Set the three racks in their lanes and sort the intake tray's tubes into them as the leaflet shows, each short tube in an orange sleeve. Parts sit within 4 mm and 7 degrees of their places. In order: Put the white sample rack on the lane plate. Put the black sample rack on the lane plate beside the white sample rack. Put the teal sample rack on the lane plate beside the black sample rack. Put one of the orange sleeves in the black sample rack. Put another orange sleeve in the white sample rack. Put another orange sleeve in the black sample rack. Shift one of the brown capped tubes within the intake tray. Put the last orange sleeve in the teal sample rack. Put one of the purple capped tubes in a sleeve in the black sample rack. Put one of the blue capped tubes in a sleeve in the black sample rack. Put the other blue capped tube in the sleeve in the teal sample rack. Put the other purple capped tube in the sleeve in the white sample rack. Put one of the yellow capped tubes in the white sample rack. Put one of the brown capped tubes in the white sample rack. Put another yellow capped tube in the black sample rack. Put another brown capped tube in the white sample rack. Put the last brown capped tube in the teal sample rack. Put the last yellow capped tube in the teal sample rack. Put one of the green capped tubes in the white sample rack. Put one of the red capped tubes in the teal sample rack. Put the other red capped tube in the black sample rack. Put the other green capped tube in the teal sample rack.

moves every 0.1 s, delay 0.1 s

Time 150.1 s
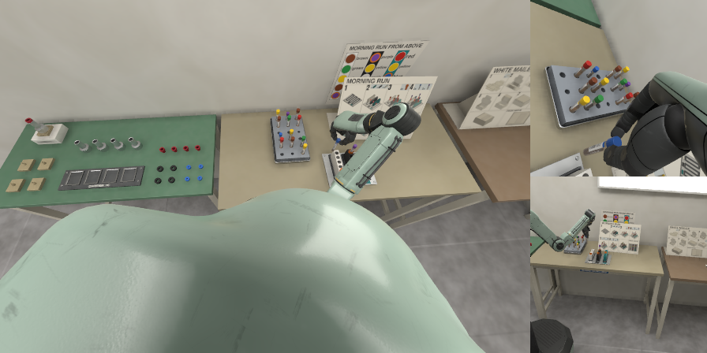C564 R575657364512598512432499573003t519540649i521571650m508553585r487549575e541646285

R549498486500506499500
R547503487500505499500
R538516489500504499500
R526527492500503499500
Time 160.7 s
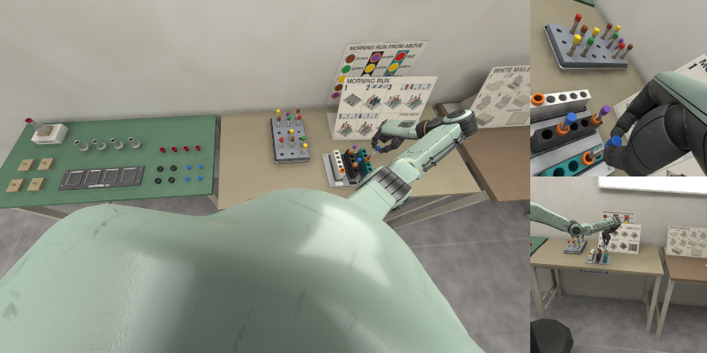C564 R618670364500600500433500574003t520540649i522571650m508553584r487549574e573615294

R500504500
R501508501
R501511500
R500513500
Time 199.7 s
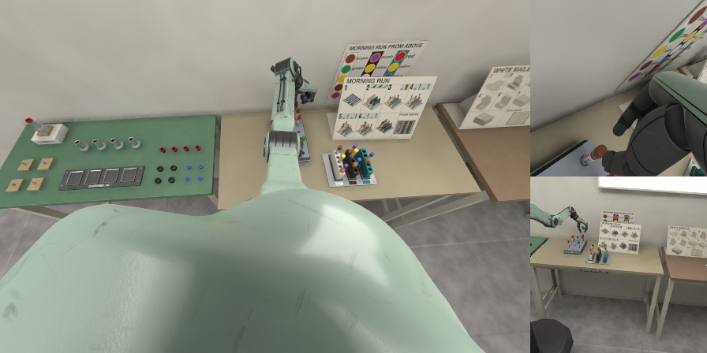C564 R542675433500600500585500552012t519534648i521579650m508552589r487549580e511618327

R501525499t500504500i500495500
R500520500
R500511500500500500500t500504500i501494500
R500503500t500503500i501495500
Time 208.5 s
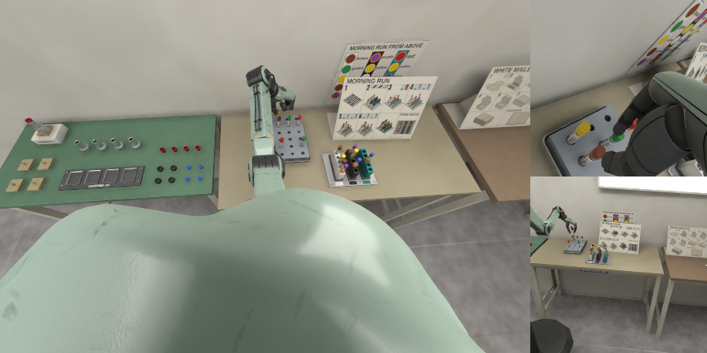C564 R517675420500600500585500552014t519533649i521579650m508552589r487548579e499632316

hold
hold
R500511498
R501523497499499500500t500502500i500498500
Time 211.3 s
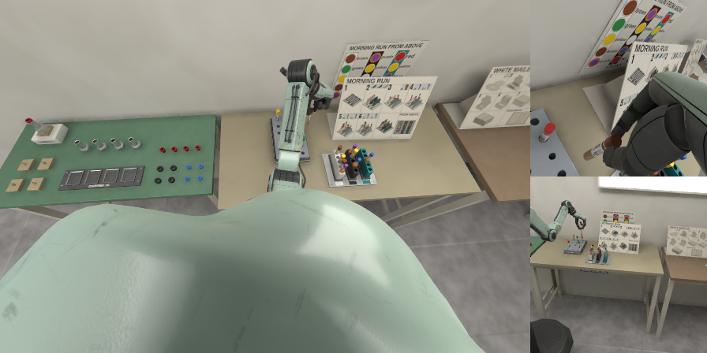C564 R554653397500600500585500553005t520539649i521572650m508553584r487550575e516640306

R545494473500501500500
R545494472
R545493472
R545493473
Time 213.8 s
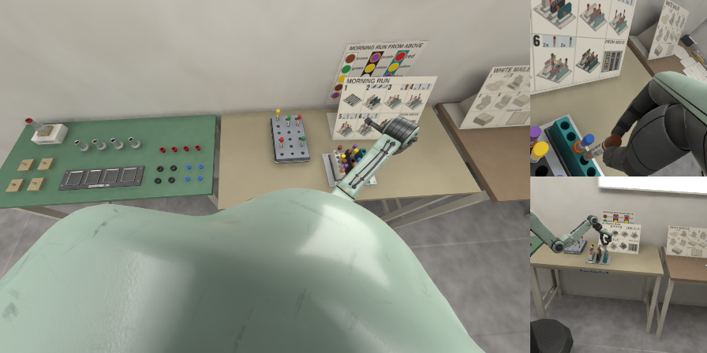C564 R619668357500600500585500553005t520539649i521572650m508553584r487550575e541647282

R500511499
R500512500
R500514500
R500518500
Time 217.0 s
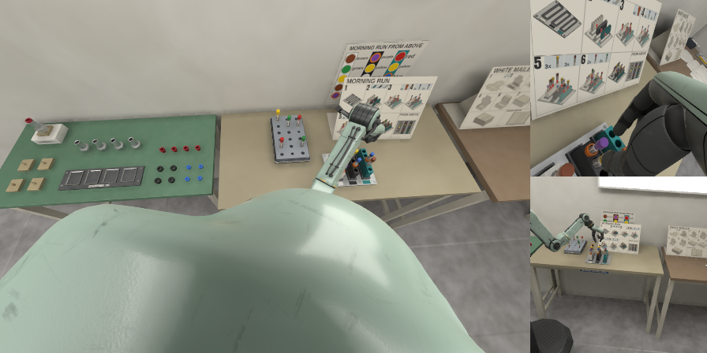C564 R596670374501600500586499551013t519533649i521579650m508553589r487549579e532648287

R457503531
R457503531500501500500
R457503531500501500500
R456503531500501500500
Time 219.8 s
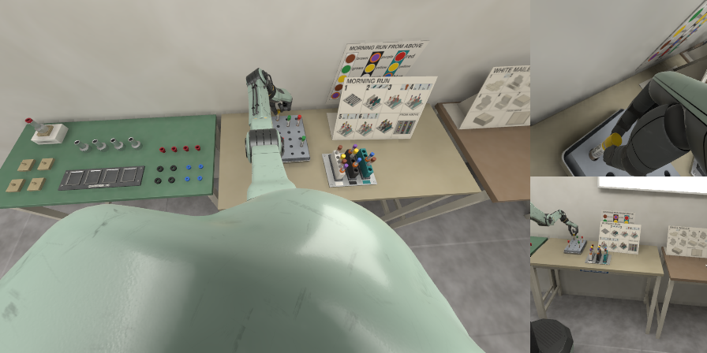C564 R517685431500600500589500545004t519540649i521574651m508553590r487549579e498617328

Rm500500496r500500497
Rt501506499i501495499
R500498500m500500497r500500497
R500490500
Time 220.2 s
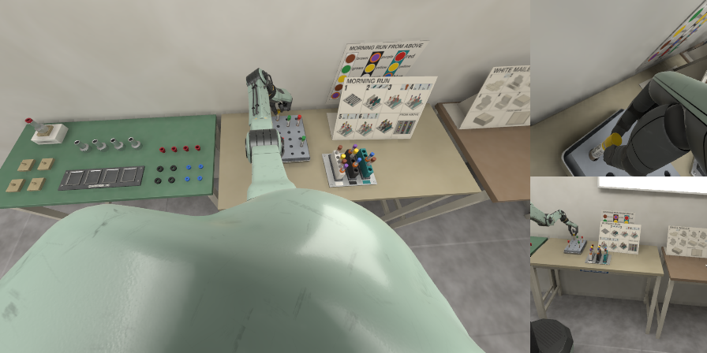C564 R517686431500600500589500545004t520541649i521573650m508553586r487549577e498617328

R500480500
R500473500
R500468500
R500460500
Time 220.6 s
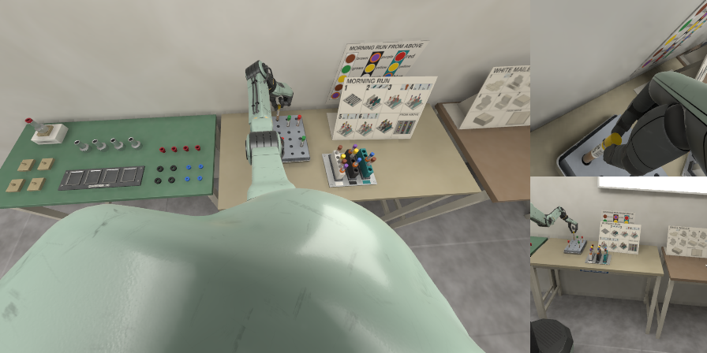C564 R517674431500600500589500545003t520541649i521573651m508553585r487549575e498618327

R503454498
R513457493
R524467486
R535481479
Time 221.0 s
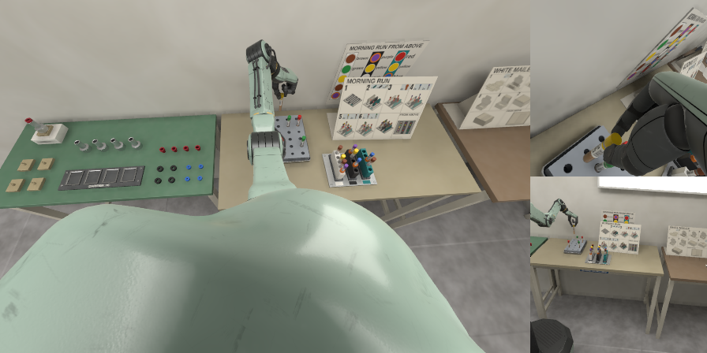C564 R522656428500600500589500545003t520541649i521573651m508553585r487549575e501620326

R543492475
R547499473
R547500472
R546500472
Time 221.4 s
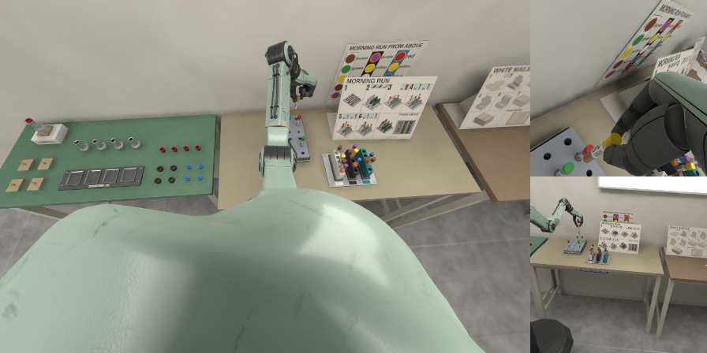C564 R541654416500600500589500545003t520541649i521573651m508553585r487549575e510629319

R546499473
R546499473
R546499473
R545500473
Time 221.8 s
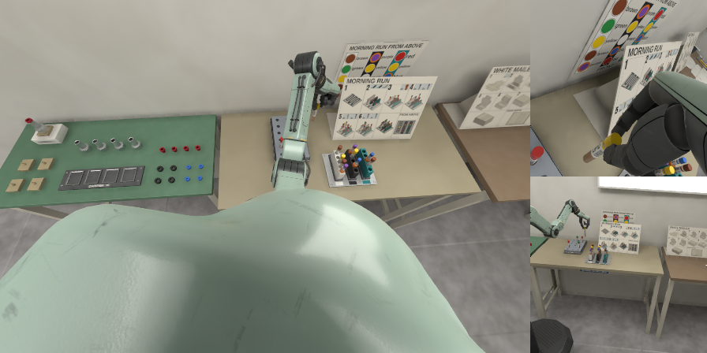C564 R559654405500600500589500545003t520541649i521573651m508553585r487549575e517634313

R545499473
R545499473
R545499473
R545499473
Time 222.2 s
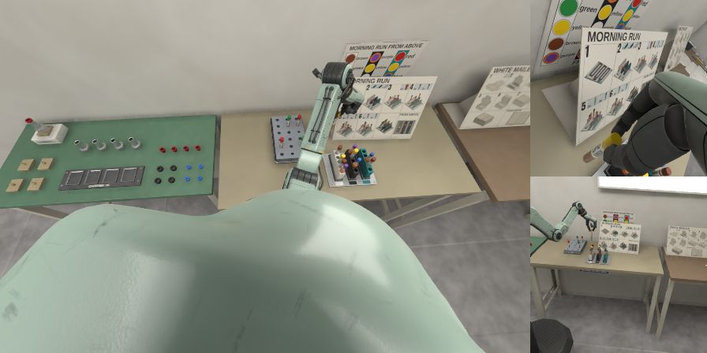C564 R581653392500600500589500545003t520541649i521573651m508553585r487549575e529638305

R545499473
R545499473
R545500473500501499500
R544503473
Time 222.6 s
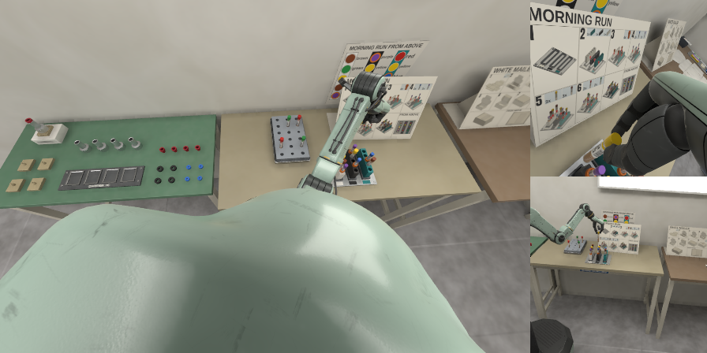C564 R601653380500600500589500545003t520541649i521573651m508553585r487549575e538639299

R542508474
R535520479
R525531485
R513530492
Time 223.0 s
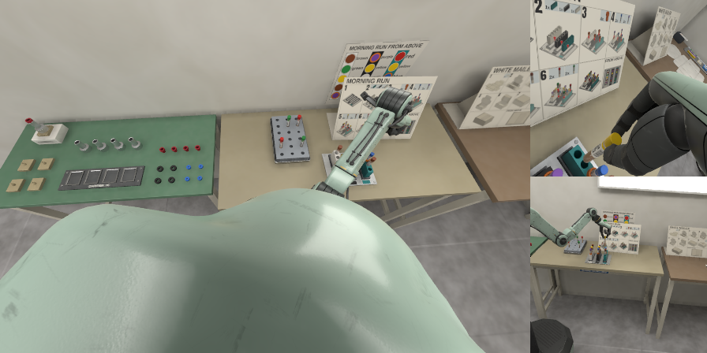C564 R616659371500600500589500545003t520541649i521573651m508553585r487549575e543640294

R504522498
R500512500
hold
hold
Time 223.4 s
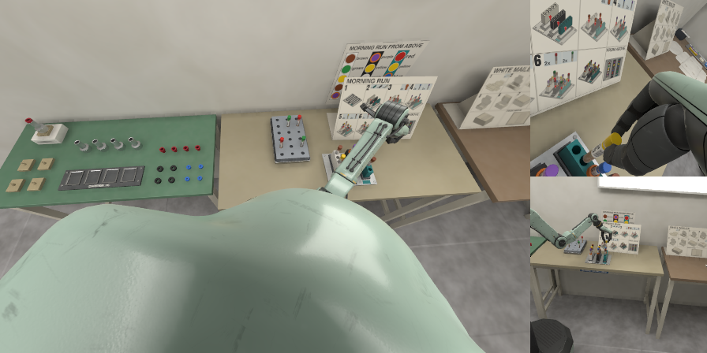C564 R618668369500600500589500545003t520541649i521573651m508553585r487549575e543642290

hold
R500505499
R500510499
R500513499
R500515499
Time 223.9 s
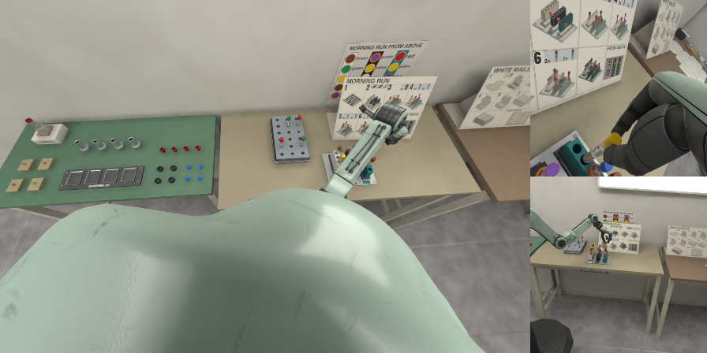C564 R618670369500600500590500545003t520541649i521573651m508553585r487549575e542643290

R499519498
R499521498
R499519499
R499515500
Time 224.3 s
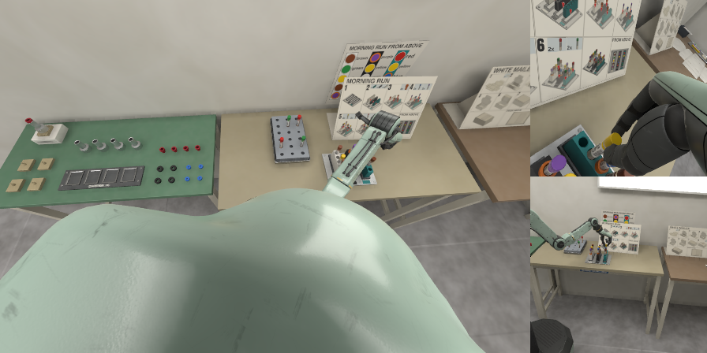C564 R618679369500600500589500545003t520541649i521573651m508553585r487549575e540645287

R499509500
hold
hold
hold
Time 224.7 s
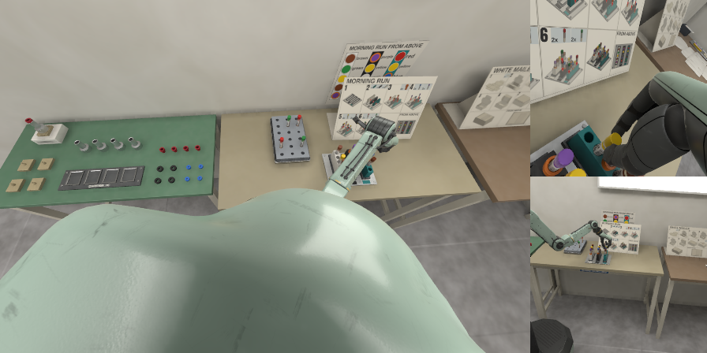C564 R618682369500600500590500545003t520541649i521573651m508553585r487549575e539646287

Rt500502499i500497499m500500499
Rt500501500i500499500m500500501
Rt500499500i500501500m500500501
Rm500500501
Rt500499500i500501500m500500499
Rt500499500i500502500m500500499
Rt500495500i499505500
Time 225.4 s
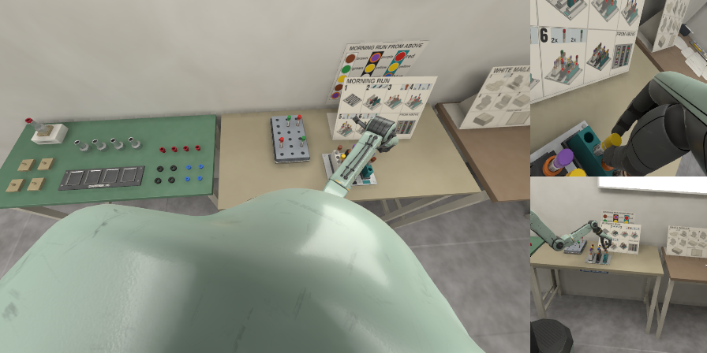C564 R618682369500600500590500545006t519539650i521575651m508553585r487549575e539646287

Rt500493499i499506499m500500502r500500502
Rt500495499i499503499r500500503
Rm500499504r500500504
Ri500499500m500500502
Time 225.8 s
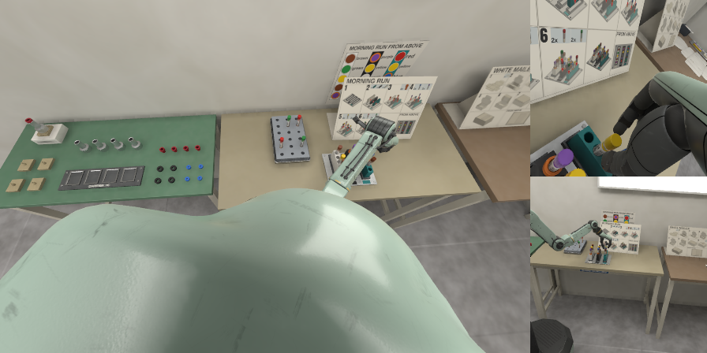C564 R618682369500600500590500545014t519533649i520580650m508553587r487549578e539646287

Rt500501500m500500502
R500494500
R500483500
R498470501
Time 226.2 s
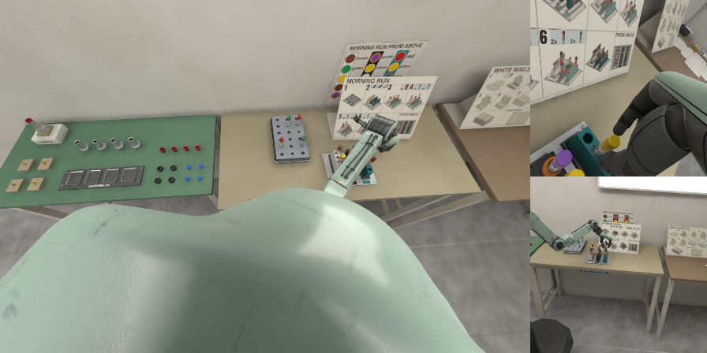C564 R618680368500600500590500545013t519534649i520579650m508553589r487549579e539645287

R494459502
R485458504
R472464508
R460476511499501501500
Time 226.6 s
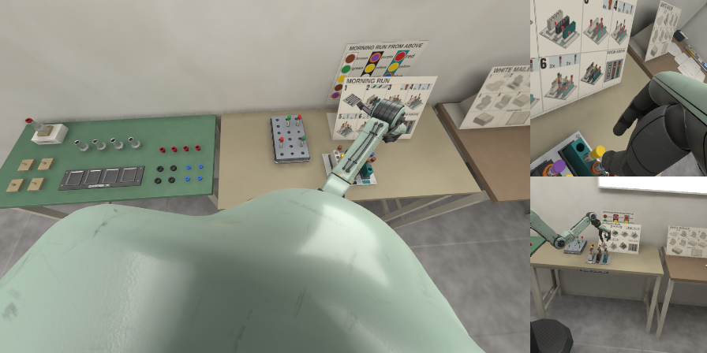C564 R613663370501600500590499544013t519534649i521579650m508553589r487549579e540643290

R453489513499502501500
R450500514499502501500
R449504515
R449505514500502500500
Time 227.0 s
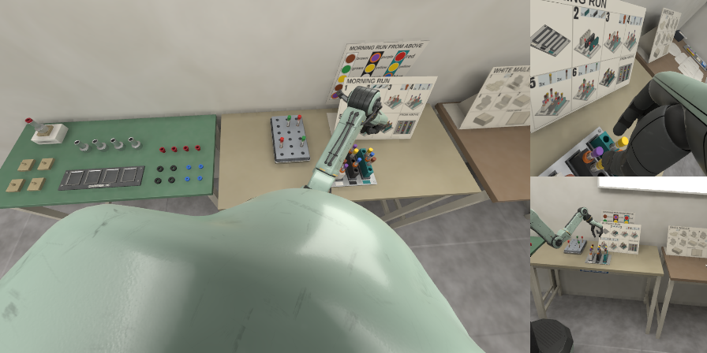C564 R593659376500600500591500542013t519534649i521579650m508553589r487549579e533644293

R449505514
R450505514499501501500
R450506514499502501500
R451506514
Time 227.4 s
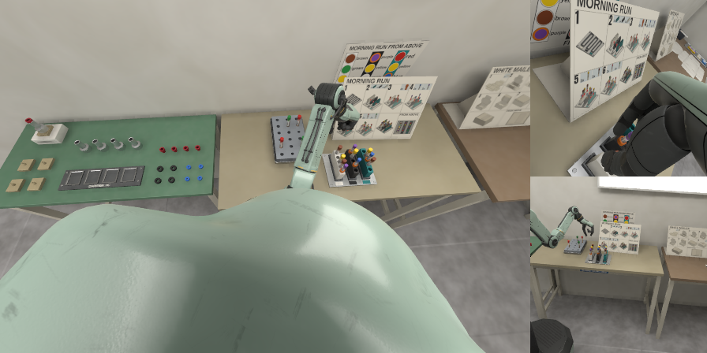C564 R571661382501600500592500540013t519534649i521579650m508553589r487549579e522647295

R451506514500501501500
R455512512500501501500
R463522510500501500500
R476527507500501500500
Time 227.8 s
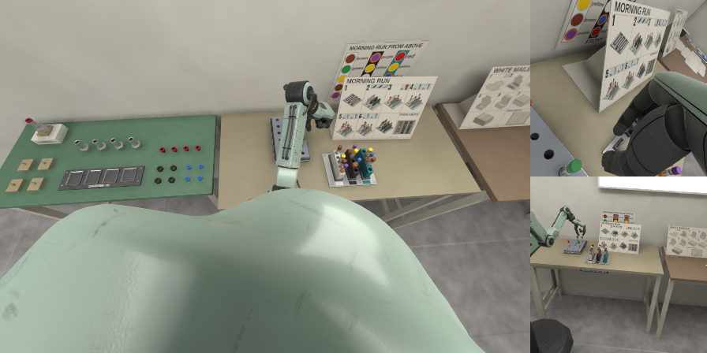C564 R548668388501600500593499537013t519534649i521579650m508553589r487549579e511647296

R489524503
R497517501
hold
R500501500
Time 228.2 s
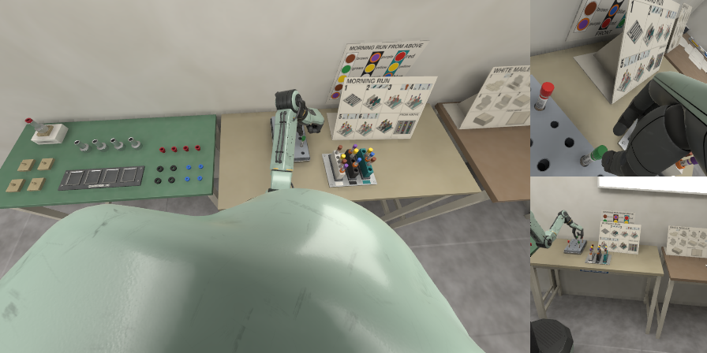C564 R545675389500600500593500537013t519534649i521579650m508553589r487549579e509649294

hold
hold
R501511499
R501521498500500501500t500501500i500499500
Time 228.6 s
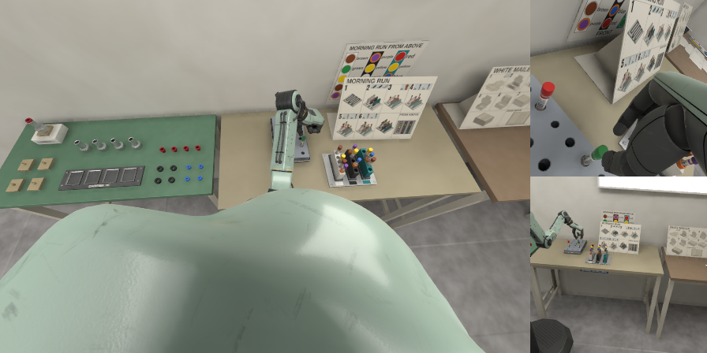C564 R545677389500600500593500537013t519534649i521579650m508553589r487549579e509649293

R500524498t500505500i500496500
R500520499
R500512500t500505500i500496500
Rt500504500i501496500
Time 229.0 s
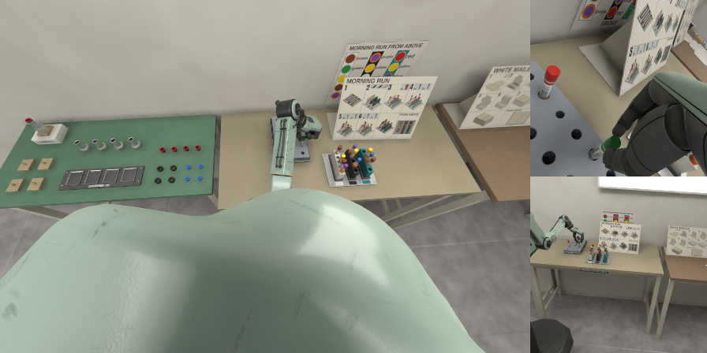C564 R545685389499600500593501537007t519538649i521575650m508553589r487549579e509650291

Rt500504500i501496500
Rt500501500i500499500
Rt500503499i500498499m500500498r500500498
Rm500500497r500500497
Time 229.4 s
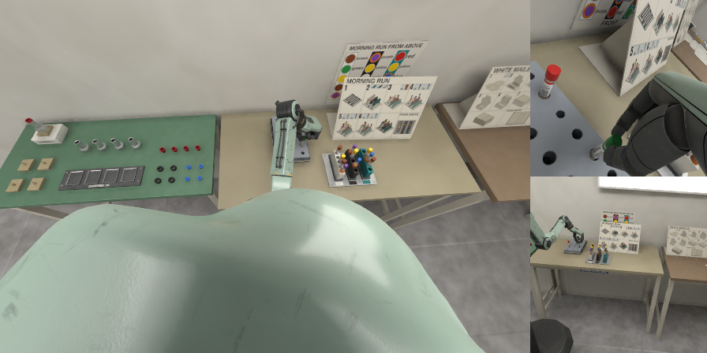C564 R545685389499600500593501537005t519540649i521574650m508553589r487549579e509650291

R500498500t500504499i500495499m500500496r500500496
R500490500
R500481500t501504499m500500498
R500475500r500501499
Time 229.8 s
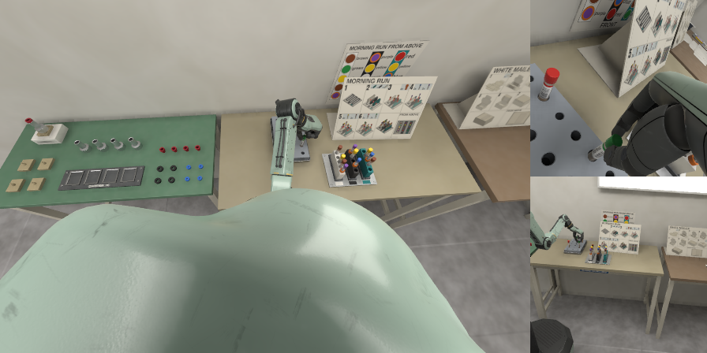C564 R545682389499600500593501537004t519540649i521573650m508553585r487549575e509650291

R500471500
R501464500
R503457499
R513459493
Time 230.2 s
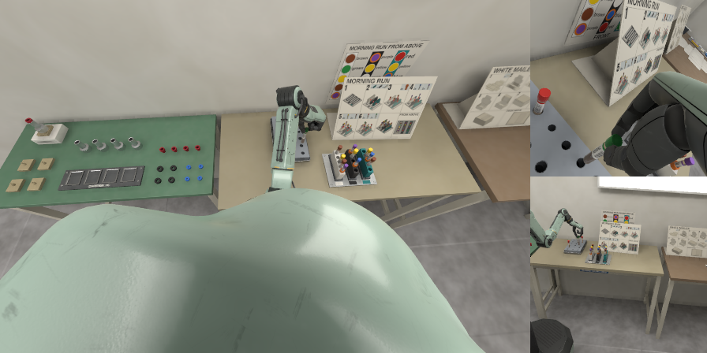C564 R546668389500600500593500537004t520540649i521573650m508553584r487550575e510648295

R524464488
R534474482499500500500
R540482479
R542485478
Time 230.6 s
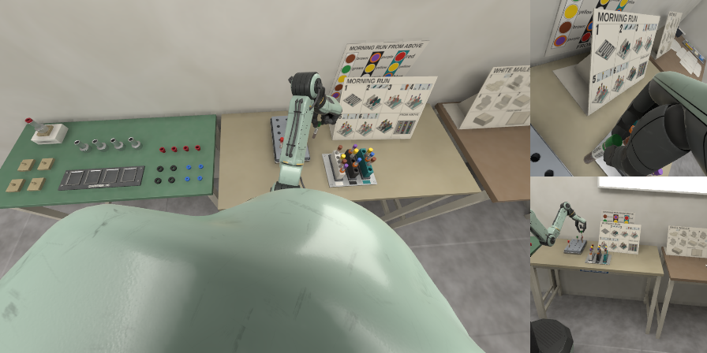C564 R559653381500600500593500537004t520540649i521573650m508553584r487550575e517646298

R542485478
R542485478
R540486479
R533491482
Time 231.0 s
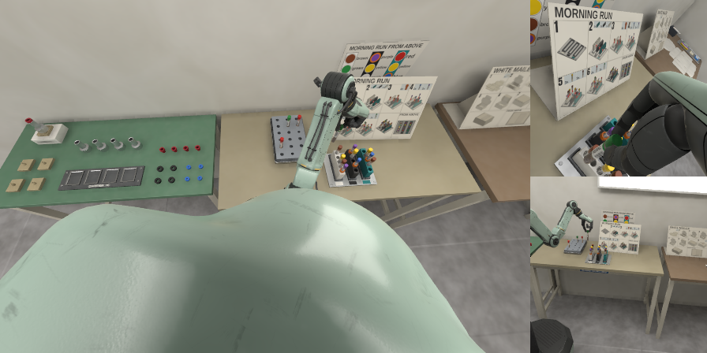C564 R576647372499600500593501537004t520540649i521573650m508553584r487550575e524645296

R525499486
R515515492500500499500
R506529497
R501538500
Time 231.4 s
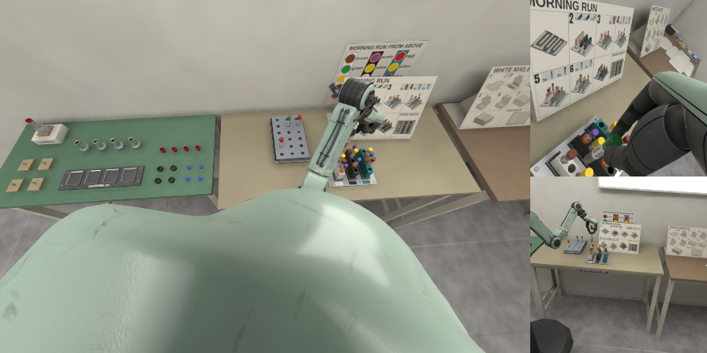C564 R585652367500600500593500537004t520540649i521573650m508553584r487550575e528647291

R500541500
R499535499
R499523499
R500511500
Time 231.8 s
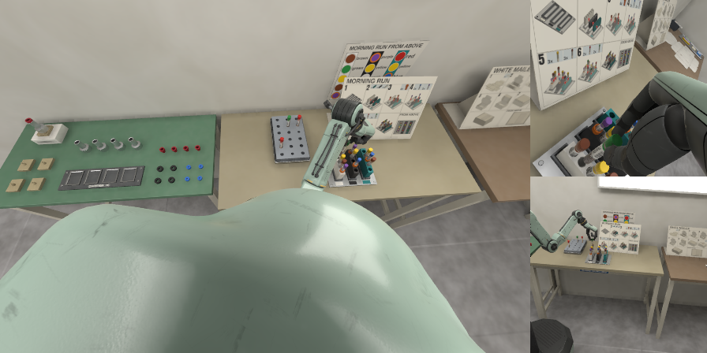C564 R585666367500600499593500537004t520540649i521573650m508553584r487550575e525650286

hold
hold
hold
R500505500
R500510500
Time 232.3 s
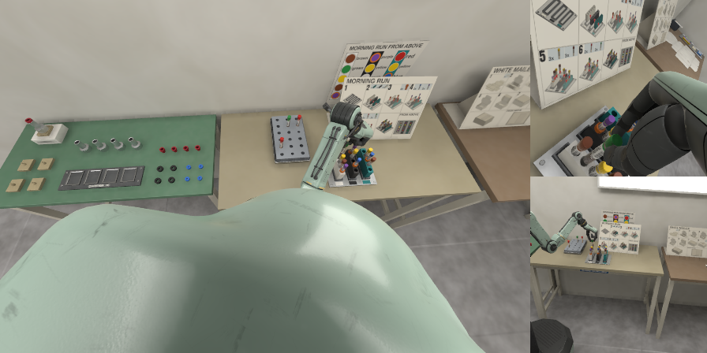C564 R585668367500600500593500537004t520540649i521573650m508553584r487550575e524651284

R500513499
R499514500
R499518499
R499521499
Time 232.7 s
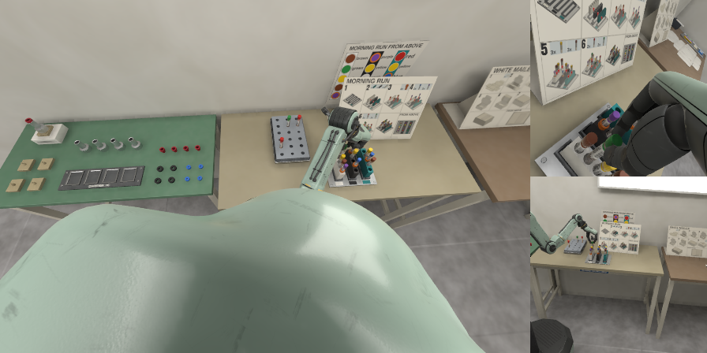C564 R585674367500600500593500537004t520540649i521573650m508553584r487550575e523653282

R499519499
R499514500
R499508499
hold
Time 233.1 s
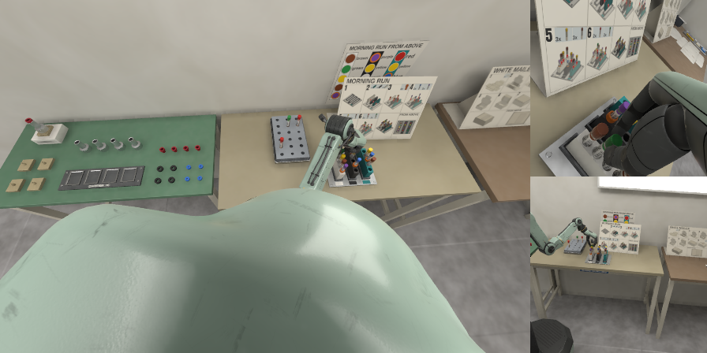C564 R585681367500600500593500537004t520540649i521573650m508553584r487550575e522654280

R500500500
hold
Rt500503499i500497499m500500499
Rt500501500i500499500
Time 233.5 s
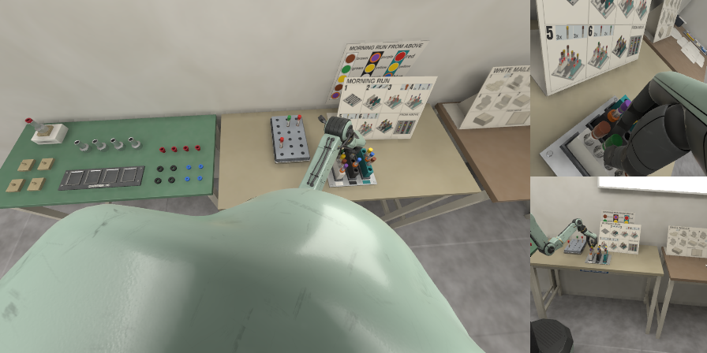C564 R585682367500600500593500537004t520540649i521573650m508553584r487550575e522654279

Rt500499500i500501500m500500501
Rm500500501
Rt500499500i500501500
Rt500499500i500501500
Rt500497500i499503500
Rt500495500i499505500m500500501r500500502
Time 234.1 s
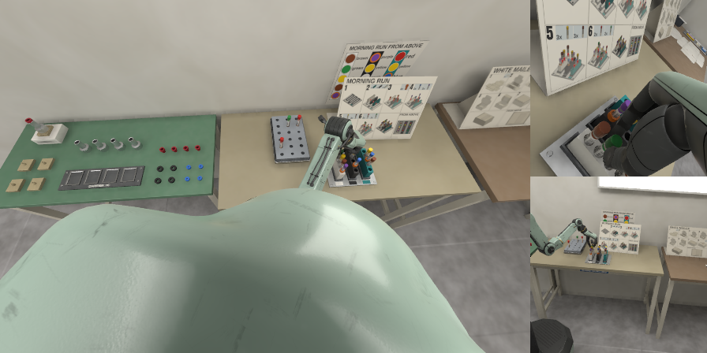C564 R585682367500600500593500537006t519538649i521575650m508553585r487550575e522654279

Rm500500502r500499503
Ri500502500m500500503r500499504
hold
Rm499500502r500500502
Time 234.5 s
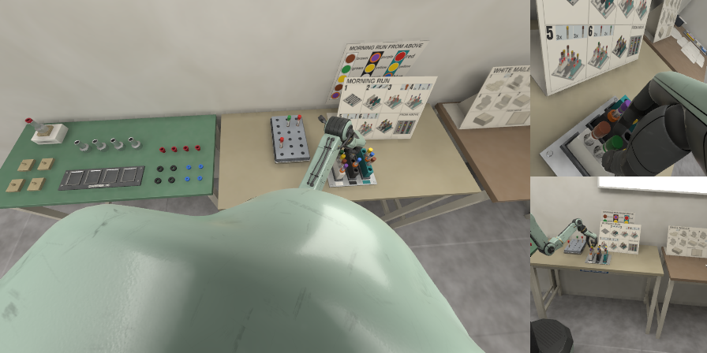C564 R585682367500600500593500537013t519534649i520579650m508553587r487549578e522654279

R500498500
R500489500m500499502
R499478501
R495471506
